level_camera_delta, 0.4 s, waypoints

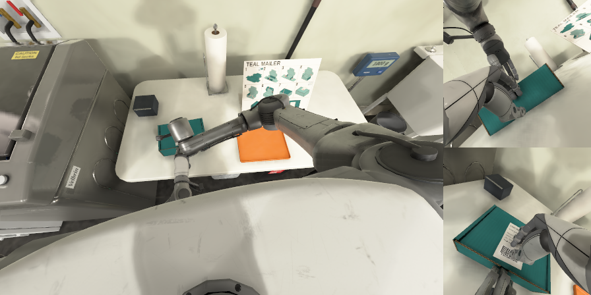R -207 660 386, -9 99 -7, -23 4 97, 16, tips 17 40 135, 25 61 135, 8 84 141, -11 62 131. L -185 720 316, -9 67 74, 8 74 -66, 27, tips 15 -29 135, 25 -72 135, 6 -72 135, -11 -73 131. Base. Head -13 64. Camera 1506, 0 90 44, 100 0 0

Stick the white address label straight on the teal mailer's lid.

R496499483494500499484t500500500i500500500m498468492r500500500 L500500500500500500499t501499499i500500500m500499500r500500500 B500500500
